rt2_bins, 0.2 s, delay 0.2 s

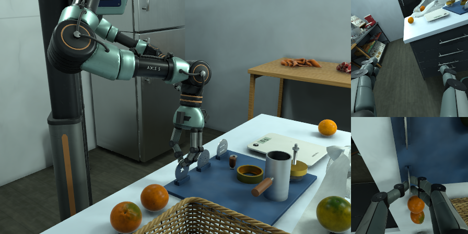R 243 -441 71, -16 -21 -96, 67 -74 5, 0, tips 0 -7 145, 12 6 146, -12 7 146. L 392 301 114, 68 -59 -44, -73 -58 -36, 126, tips 0 75 145, 12 -74 147, -12 -74 147. Base. Camera 91 -1343 510, 14 94 -33, 99 -15 -1

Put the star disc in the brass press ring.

0 145 127 133 140 107 89 255 128 128 128 128 128 128 128 128 128 128 128 128 128 128 128 0 128 128 128 128 128 128 128 128 128 128 128 128
